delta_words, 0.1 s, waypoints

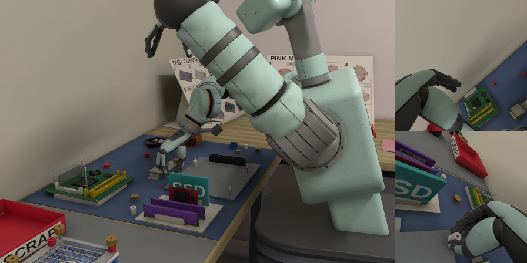R -68 409 1036, -1 100 -1, -92 -1 -39, 8, tips 13 28 105, 20 49 106, 6 48 105. L -69 106 1078, 0 100 0, 96 0 -29, 81, tips 13 10 103, 18 -89 104, 3 -90 105. Base. Camera 449, 0 27 96, 100 0 0

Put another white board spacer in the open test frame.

R down 17 tipaway 0 close 8t501504499i499497499m500499499 L right 0 tipaway 0 B501500500
